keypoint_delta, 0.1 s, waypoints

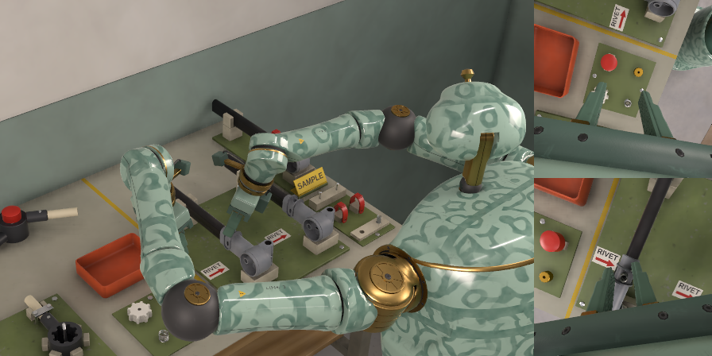R -18 1151 1418, -32 94 7, 24 1 97, 24. L -126 1074 1259, 18 97 19, 73 0 -68, 45. Base. Camera 1249, 3 59 81, 100 -5 0

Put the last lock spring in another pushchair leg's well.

R500499500501501500501501500 L500500501500500499500500499 B500500500
